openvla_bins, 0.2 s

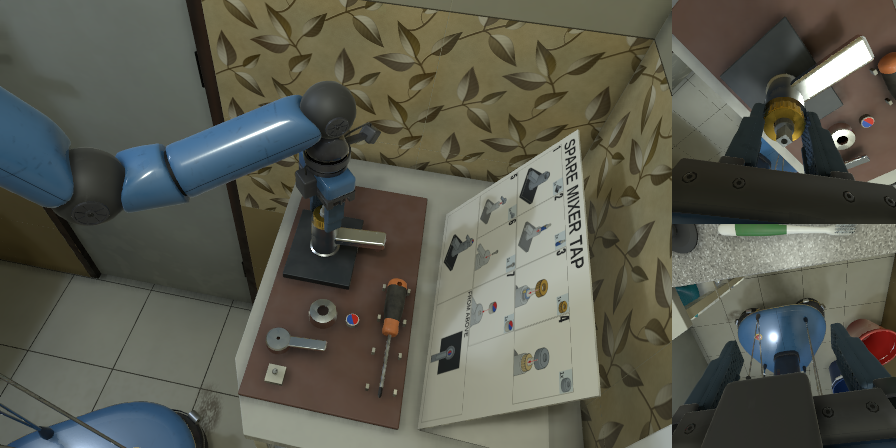R -148 378 517, -3 60 80, -16 78 -60, 94. L -18 -18 850, -3 60 80, 50 70 -51, 40. Base. Camera 786, 3 -60 -80

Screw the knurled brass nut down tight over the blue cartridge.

128 128 128 128 128 128 255 128 128 128 128 128 128 151 128 128 128
